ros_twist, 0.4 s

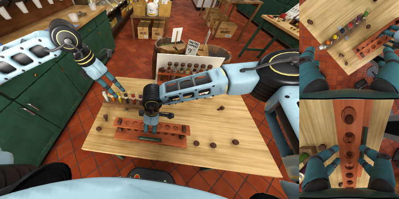R 347 30 94, -1 1 -100, -100 0 1, 44, tips 19 -30 131, 19 31 131, -19 31 131, -19 -30 131. L 442 230 251, 15 -20 -97, -59 -80 8, 112, tips 19 82 121, 19 -82 121, -19 -82 121, -19 81 121. Base. Head 7 52. Camera 128 11 588, 60 7 -79, 12 -99 0

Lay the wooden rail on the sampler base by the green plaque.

right_twist: {linear: {x: 0.000, y: 0.001, z: -0.008}, angular: {x: 0.00, y: 0.00, z: 0.00}}
right_gripper: {position: 0.029}
right_thumb: {thumb_x: 0.000, thumb_y: 0.000, thumb_z: 0.000}
right_index: {index_x: 0.000, index_y: 0.000, index_z: 0.000}
right_middle: {middle_x: 0.000, middle_y: 0.000, middle_z: 0.000}
right_ring: {ring_x: 0.000, ring_y: 0.000, ring_z: 0.000}
left_twist: {linear: {x: 0.000, y: 0.000, z: 0.000}, angular: {x: 0.00, y: 0.00, z: 0.00}}
left_gripper: {position: 0.112}
left_thumb: {thumb_x: 0.000, thumb_y: 0.000, thumb_z: 0.000}
left_index: {index_x: 0.000, index_y: 0.000, index_z: 0.000}
left_middle: {middle_x: 0.000, middle_y: 0.000, middle_z: 0.000}
left_ring: {ring_x: 0.000, ring_y: 0.000, ring_z: 0.000}
cmd_vel: {linear: {x: 0.000, y: 0.000}, angular: {z: 0.000}}
head: {pan: 0.00, tilt: 0.00}
